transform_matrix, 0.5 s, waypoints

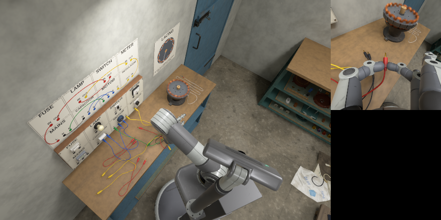R 575 -6 947, 72 -36 -59, -35 -93 14, 5, tips 0 -16 159, 30 106 172, 0 12 161, -30 94 176. Base. Camera -119 443 2381, 47 -26 -85, -38 -92 7
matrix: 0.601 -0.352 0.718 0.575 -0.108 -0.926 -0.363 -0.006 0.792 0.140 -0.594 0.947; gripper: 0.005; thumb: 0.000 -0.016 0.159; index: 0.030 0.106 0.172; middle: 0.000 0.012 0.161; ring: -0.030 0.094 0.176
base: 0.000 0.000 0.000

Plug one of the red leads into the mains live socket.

matrix: 0.588 -0.360 0.724 0.600 -0.106 -0.922 -0.373 -0.061 0.802 0.143 -0.580 0.953; gripper: 0.000; thumb: 0.000 -0.007 0.154; index: 0.030 0.107 0.171; middle: 0.000 -0.002 0.153; ring: -0.030 0.093 0.176
